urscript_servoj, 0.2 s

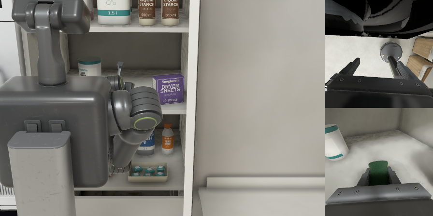R joints 37 -14 107 153 77 9, 677 -134 1261, 90 -14 -41, -15 -99 0, 48. L joints 1 144 138 -47 53 -147, 310 322 1309, 0 0 -100, 0 -100 0, 110. Torso joints 895. Camera -954 -269 1788, 94 -2 -35, -1 -100 1
servoj([0.6496, -0.2372, 1.8596, 2.6712, 1.3473, 0.1640]) # right
rq_move(145) # right
servoj([0.0186, 2.5203, 2.4159, -0.8119, 0.9312, -2.5635]) # left
rq_move(0) # left
set_torso([0.895])

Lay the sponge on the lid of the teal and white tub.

servoj([0.6603, -0.2161, 1.8379, 2.6850, 1.3522, 0.1786]) # right
rq_move(149) # right
servoj([0.0140, 2.5295, 2.4131, -0.8039, 0.9250, -2.5711]) # left
